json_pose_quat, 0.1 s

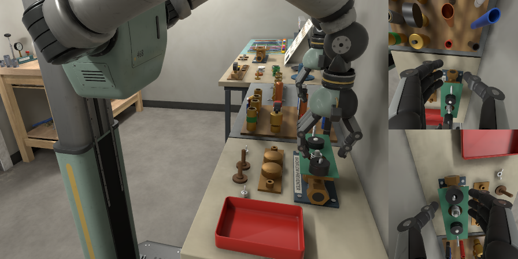R 584 -88 139, -3 1 -100, -100 1 3, 59, tips 0 -39 145, 23 38 147, 0 38 146, -23 38 146. L 580 209 166, -1 0 -100, 100 0 -1, 40, tips 0 29 145, 23 -28 146, 0 -28 146, -23 -28 146. Base. Camera 483 -725 468, -28 86 -42, 96 28 -5
{"right": {"position": [0.584, -0.088, 0.139], "rotation": [0.010, 0.705, -0.709, -0.014], "gripper": 0.059, "thumb": [0.000, -0.039, 0.145], "index": [0.023, 0.038, 0.147], "middle": [0.000, 0.038, 0.146], "ring": [-0.023, 0.038, 0.146]}, "left": {"position": [0.580, 0.209, 0.166], "rotation": [0.004, -0.706, -0.708, 0.006], "gripper": 0.040, "thumb": [0.000, 0.029, 0.145], "index": [0.023, -0.028, 0.146], "middle": [0.000, -0.028, 0.146], "ring": [-0.023, -0.028, 0.146]}, "base": [0.000, 0.000, 0.000]}

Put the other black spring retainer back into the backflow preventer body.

{"right": {"position": [0.583, -0.089, 0.132], "gripper": 0.060, "thumb": [0.000, -0.040, 0.145], "ring": [-0.023, 0.038, 0.147]}, "left": {"index": [0.023, -0.027, 0.146], "ring": [-0.023, -0.027, 0.146]}}
